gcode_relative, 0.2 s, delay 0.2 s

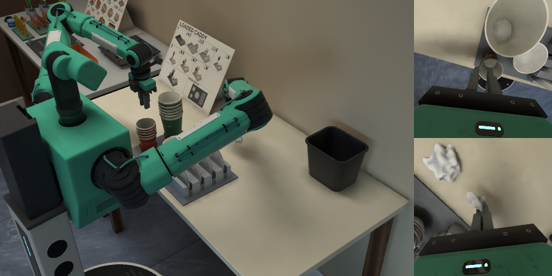R 647 -56 73, 0 0 -100, 86 -51 0, 2. L 408 186 208, 2 8 -100, 1 -100 -8, 18. Camera -394 -1207 1191, 50 64 -59, 77 -64 -5

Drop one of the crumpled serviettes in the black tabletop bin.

T1 G91 G1 X14.3 Y-35.6 Z41.0 A-0.2 B0.3 C-4.5 S0.0
T2 G91 G1 X14.3 Y42.1 Z19.9 A-1.9 B0.7 C0.0 S17.8
